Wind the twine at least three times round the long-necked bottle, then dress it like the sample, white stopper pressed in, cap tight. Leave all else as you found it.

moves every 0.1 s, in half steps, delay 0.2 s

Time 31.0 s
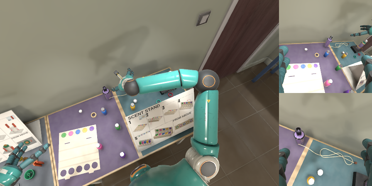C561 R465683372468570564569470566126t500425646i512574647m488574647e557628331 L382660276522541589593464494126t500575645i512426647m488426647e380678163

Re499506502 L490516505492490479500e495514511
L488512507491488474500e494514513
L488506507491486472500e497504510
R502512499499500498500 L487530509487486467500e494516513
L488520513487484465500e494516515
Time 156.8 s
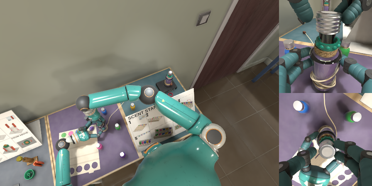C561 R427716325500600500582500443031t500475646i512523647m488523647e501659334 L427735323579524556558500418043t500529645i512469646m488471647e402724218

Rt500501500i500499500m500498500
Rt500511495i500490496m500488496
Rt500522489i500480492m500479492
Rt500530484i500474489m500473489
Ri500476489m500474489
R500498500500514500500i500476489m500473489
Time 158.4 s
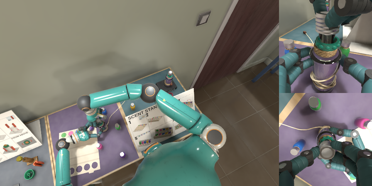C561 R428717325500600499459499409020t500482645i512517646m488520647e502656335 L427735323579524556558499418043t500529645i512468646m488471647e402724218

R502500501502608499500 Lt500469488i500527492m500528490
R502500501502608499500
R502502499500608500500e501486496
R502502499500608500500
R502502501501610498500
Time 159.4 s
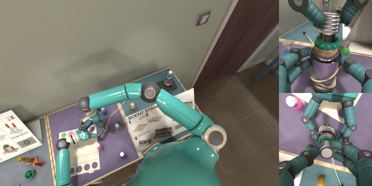C561 R429717324500600500438500578020t500482645i512517646m488520647e502649331 L427735323579524556557500418043t500530645i512469646m488471647e402724218

R499502498500608500500e496484484
R501502498499598498500
R501502498499582498500
R501502498500554500500
R501502498500524500500i500481491m500472487
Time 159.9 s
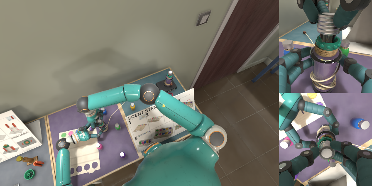C561 R428717324500600500528500596019t500482645i512516646m488521647e502645328 L427735322580524555557500418043t500530645i512469646m488471647e402724218

hold
hold
Rt500522490i500486494m500478491 Lt500476492i500520494m500521493
Rt500508497i500495498m500492498 Lt500492498i500507498m500507498
Rt500499500i500501500m500501500 Lt500501500i500499500m500499500
Rt500498500i500502500m500502500 Lt500502500i500498500m500498500
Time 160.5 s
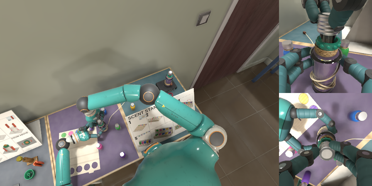C561 R428717324499600500544500590019t500482645i512514646m488521647e501645327 L427735322580524555557500418043t500530645i512469646m488471647e402724219

Rt500497500i500503500m500502500 Lt500502500i500496500m500497500
Rt500496500i500504500m500503500 Lt500502500i500495500m500495500
Rt500487500i500517500m500511499 Lt500510500i500490500m500489500
Rt500486500i500522500m500512499 Lt500511500i500492500
Ri500518500m500508499 Lt500508500i500495500
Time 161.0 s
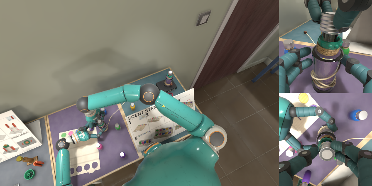C561 R428717323500600500544500590025t500478645i512517646m488525647e501645327 L427735322579524556558500418050t500534645i512467646m488469647e402724218

Rt500495500i500507500m500503500 Lt500502500
Ri500500501
R500492500 L495498496t500499500
R502482501 L486496490
R504468499i500499500 L477492485
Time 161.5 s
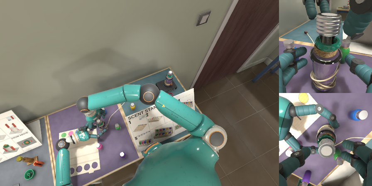C561 R428717323500600500544500590055t500464645i512537646m488535646e501645327 L427735323579524556558500418068t500544645i512459647m488459647e402724218

R509460497 L473490479
R518452495e517462499 L468484476e497496491
R527450493 L464478475
R531450493 L464470475e495490490
R531456493 L464464475e493484489
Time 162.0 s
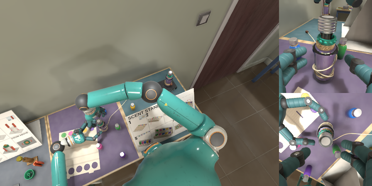C561 R430708323500600500544500590054t500464645i512536647m488535646e504639328 L420732318579524556558500418068t500543645i512459647m488459647e401722216

R526466495 L468464476e491480489
R518478495 L471466479
R509490497 L477472485
L486482492
L493490496
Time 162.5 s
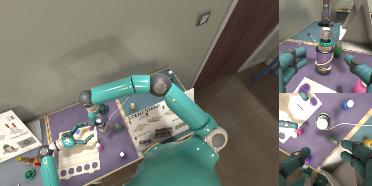C561 R437698321499600500544500590054t500464645i512536647m488535646e511630329 L411723311579524556558500418068t500543645i512459647m488458647e399718213

hold
hold
hold
hold
hold
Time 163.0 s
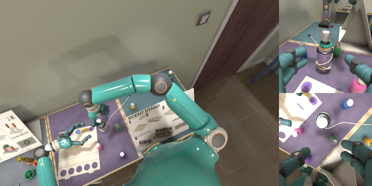C561 R438697321500600500544500590054t500464645i512536647m488535646e512630330 L409720310579524556558500418068t500543645i512459647m488458647e398716212

hold
hold
hold
hold
hold
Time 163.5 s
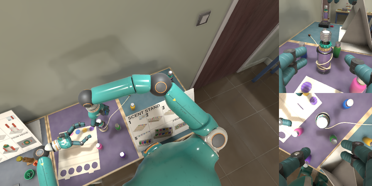C561 R438697321500600500544500590054t500464645i512536647m488535646e511630330 L409720310579524556558500418068t500543645i512459647m488458647e398716212

done
